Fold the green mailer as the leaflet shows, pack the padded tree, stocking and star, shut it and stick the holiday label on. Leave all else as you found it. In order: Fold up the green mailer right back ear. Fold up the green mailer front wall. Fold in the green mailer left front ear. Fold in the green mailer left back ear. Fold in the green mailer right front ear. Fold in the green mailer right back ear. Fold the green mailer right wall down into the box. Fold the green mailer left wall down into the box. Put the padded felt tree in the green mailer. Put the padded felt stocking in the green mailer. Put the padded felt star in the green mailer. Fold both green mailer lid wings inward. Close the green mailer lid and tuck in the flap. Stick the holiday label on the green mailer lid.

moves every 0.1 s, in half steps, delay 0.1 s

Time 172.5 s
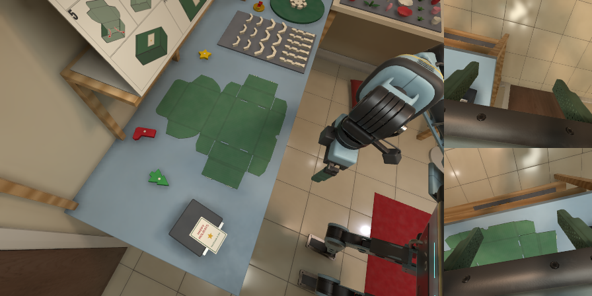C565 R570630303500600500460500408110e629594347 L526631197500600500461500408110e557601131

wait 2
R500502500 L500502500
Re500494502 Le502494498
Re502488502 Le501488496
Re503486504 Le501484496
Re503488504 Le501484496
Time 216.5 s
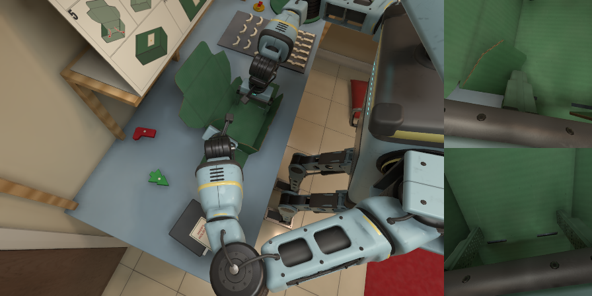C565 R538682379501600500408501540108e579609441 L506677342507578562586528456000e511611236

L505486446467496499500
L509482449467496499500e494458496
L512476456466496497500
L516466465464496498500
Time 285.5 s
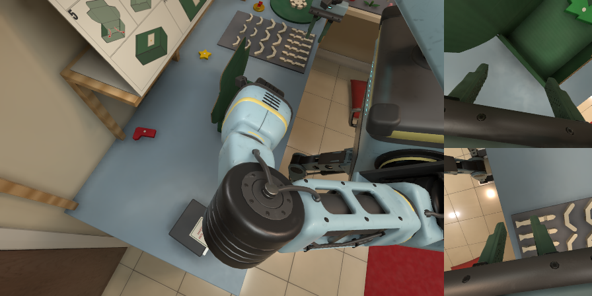C565 R592638426492598481409500541036e670594458 L515651337482595524596512524084e509567254

L434504437506462510500
L435504438506464510500
L434508437508464510500e510542431
L432508437509464511500e512544426
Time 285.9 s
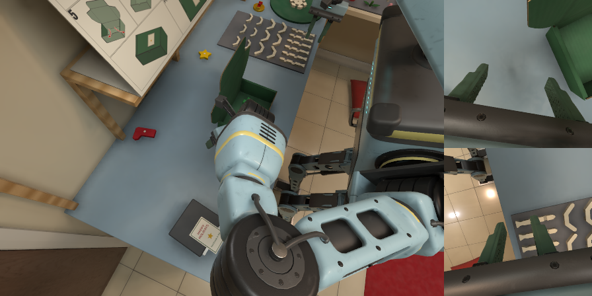C565 R592638426492598481409500541036e670593458 L501652323469592522585517550084e511571239

L432510437511464511500e517536437
L433508439511464511500e518538440
L429512450513464510500e515546448
L422514463515464511500
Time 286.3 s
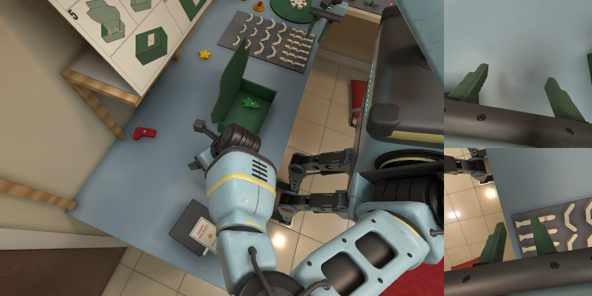C565 R592638426492598481409500541036e670594458 L486654310456588519567517573084e515580226

L419516488516466513500
L422512515516468513500
L431516538515470511500
L443514550517472510500e472516557
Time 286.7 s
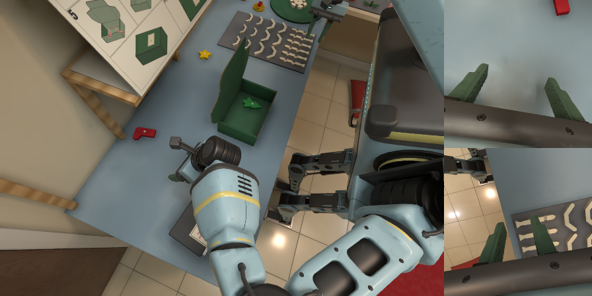C565 R592637426492598481409500541036e670594458 L469657309445582517545512589084e512586230

L452512555518472512500e472518568
L456512560518474512500e475522565
L459516563515480509500e478526566
L457512568509488505500e481520573
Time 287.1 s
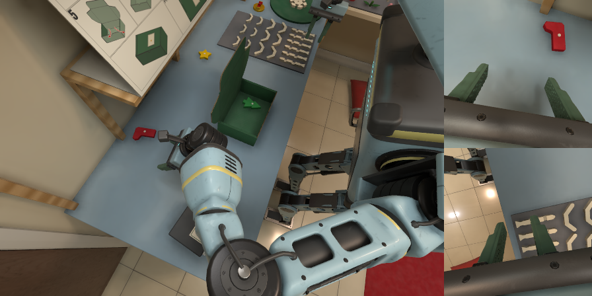C565 R592638426492598481409500541036e670593458 L457661323435574515524501597084e507590244

L457510572503494503500e484514576
L457512574e487514583
L459514574e492516584
L457510574
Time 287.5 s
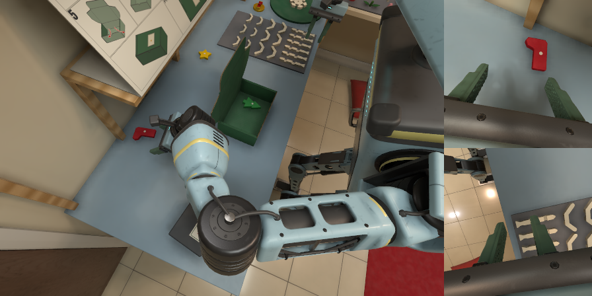C565 R592638426492598481409500541036e670593458 L448663339433573514521500598084e504594262

L469512556
L487504527
hold
hold
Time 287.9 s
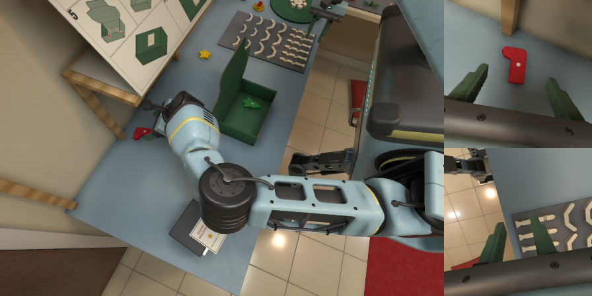C565 R592638426492598481409500540036e670593458 L444664346434573514521500598084e504596270

L499500498
L489516505500496500476
L474542511500490500500
L467556514500486500500
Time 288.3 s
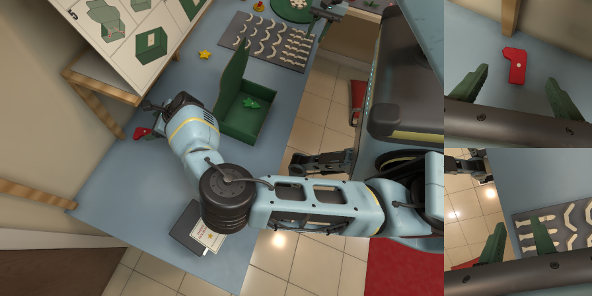C565 R592638426492598481409500541036e670593458 L441668347433573512518500598066e504599274

L469554509500488500500
L474544506500492500500
L480536504
L487524501
